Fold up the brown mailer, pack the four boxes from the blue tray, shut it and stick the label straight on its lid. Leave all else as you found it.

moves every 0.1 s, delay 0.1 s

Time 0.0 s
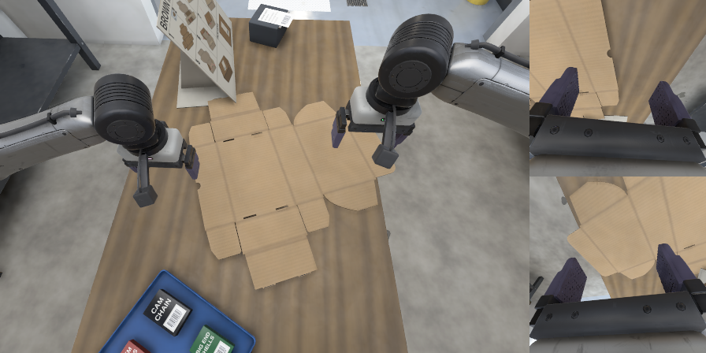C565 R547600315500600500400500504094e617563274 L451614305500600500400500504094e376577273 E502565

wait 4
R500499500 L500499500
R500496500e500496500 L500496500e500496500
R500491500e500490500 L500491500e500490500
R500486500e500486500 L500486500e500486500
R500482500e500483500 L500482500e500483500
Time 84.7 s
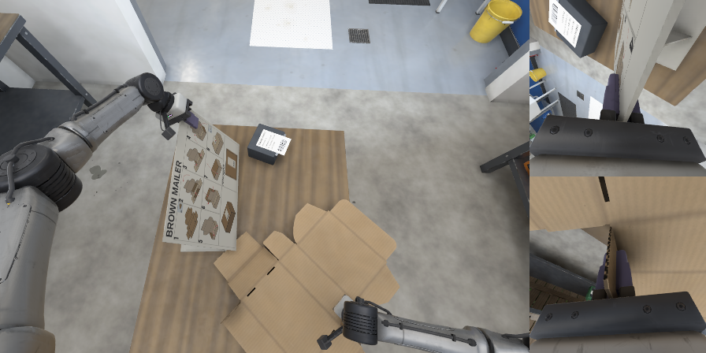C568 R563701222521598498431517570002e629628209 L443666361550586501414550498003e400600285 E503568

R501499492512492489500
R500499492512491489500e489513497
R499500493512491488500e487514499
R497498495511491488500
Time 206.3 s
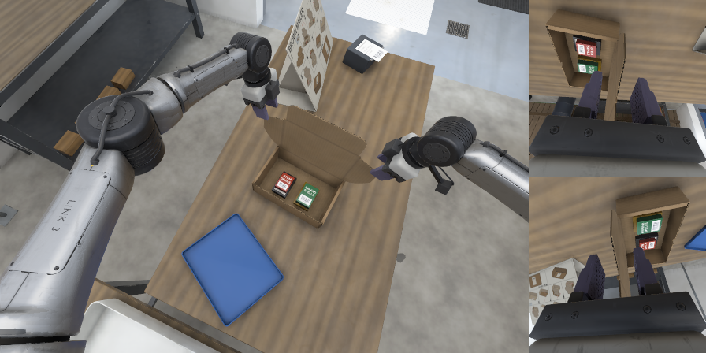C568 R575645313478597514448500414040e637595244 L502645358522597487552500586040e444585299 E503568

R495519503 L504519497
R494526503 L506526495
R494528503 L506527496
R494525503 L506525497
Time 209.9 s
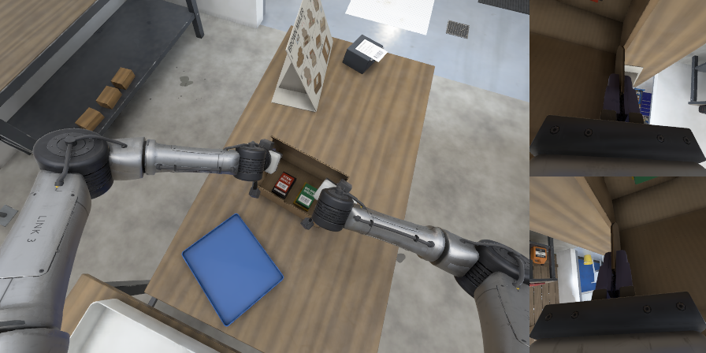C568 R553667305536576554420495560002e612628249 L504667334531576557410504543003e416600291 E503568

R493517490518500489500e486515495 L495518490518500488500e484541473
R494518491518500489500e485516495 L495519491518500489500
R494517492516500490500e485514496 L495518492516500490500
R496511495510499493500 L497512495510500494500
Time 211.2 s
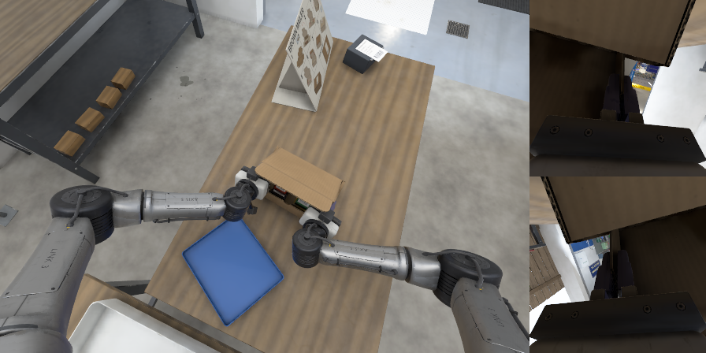C568 R549677299549542576418492557009e603636246 L501677328544542579411508545002e408623275 E503568

hold
R499500499
R496497493
R492493486499499499500
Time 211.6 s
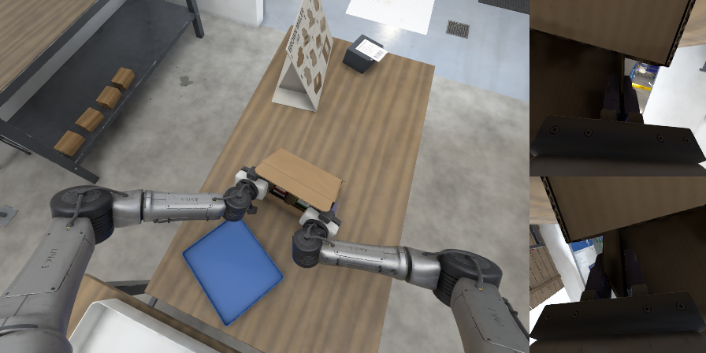C568 R549677299549542576418492557020e603636246 L501677328544542579411508545002e408623275 E503568

R487487476498497498500e496511487
R485484468497496497500e495518474
R497485463494492496500e508513466
R513487465490487495480e527499464
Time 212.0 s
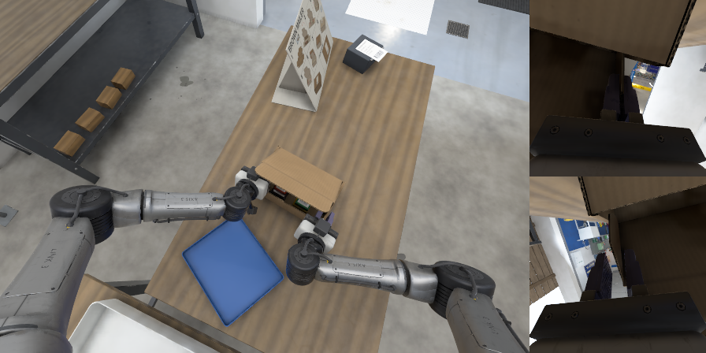C568 R544671287546544577415497553020e602641241 L501677328545542579411508546002e408623275 E503568

R532490475485481494500
R541493487481477494500
R540494512479475494500
R533494535478475495500
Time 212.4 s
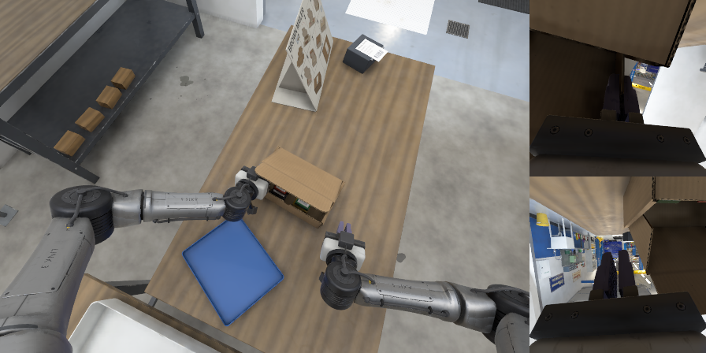C568 R557667279528559575404514525002e620632229 L501677328545542579411508546002e408623275 E503568

R529493550478475495500
R527494554478475495500e521450522
R521495554478475495500
R512498553478475495500
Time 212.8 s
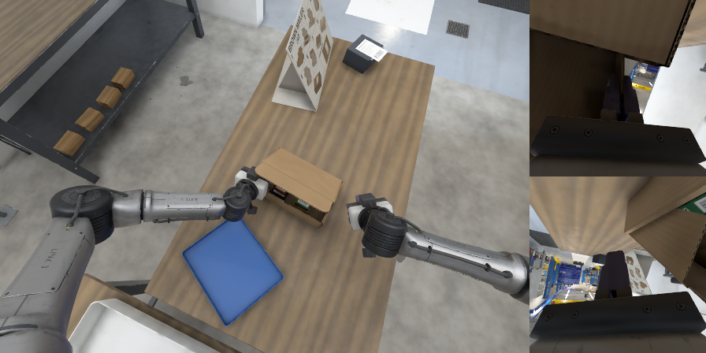C568 R569665300508580559404523482000e634610235 L501677328545542579411508546002e408623275 E503568

R493505549479475495500
R475512546479475495500
R463518543478475495500
R460519543478475495500
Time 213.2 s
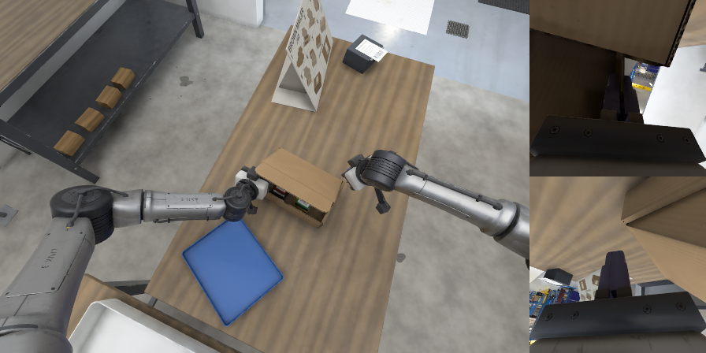C568 R563668321498595532420518442000e628603253 L501677328544542579411508546002e408623275 E503568

R460521540480476495500
R464523535482479495500
R471530524488486496500
R478535513494493498500
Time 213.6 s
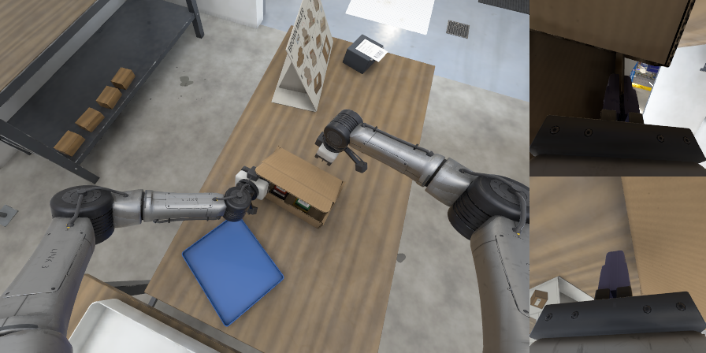C568 R547678338499600503445502417000e601606275 L501677328545542579411508546002e408623275 E503568

R485537503498497499500
R490533498
R495524496e489509499
R498514496 L500501500499500500518
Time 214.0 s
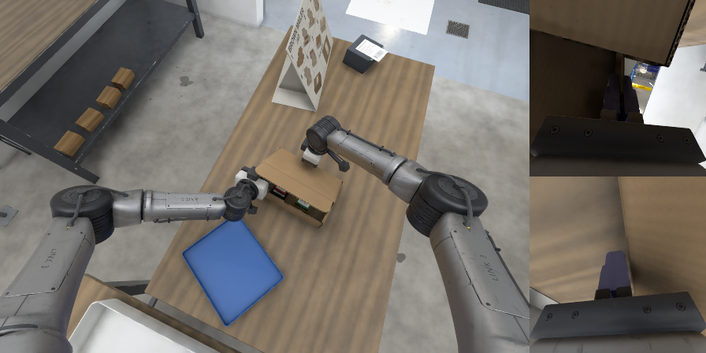C568 R540692339500600500448500414000e585613279 L501677328545542579411508546002e408623276 E503568

hold
R500503497
hold
hold
